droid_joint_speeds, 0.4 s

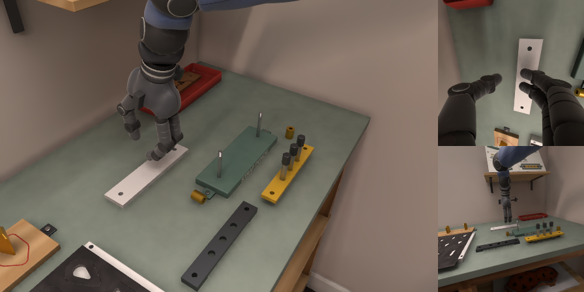R joints 123 27 -117 97 -66 16 -38, 865 -95 923, 25 9 -97, -92 -31 -26, 35, tips 0 -30 177, 15 28 178, -15 28 178. Torso joints 465. Base. Camera 297 172 1403, 60 -50 -62, -61 -79 4

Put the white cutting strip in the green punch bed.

[-0.09, -0.08, 0.01, -0.01, 0.00, -0.04, 0.09, 0.77, 0.000, 0.000, 0.000, 0.000, 0.000, 0.000, 0.000, 0.000, 0.000, 0.000, 0.000, 0.000, 0.000]
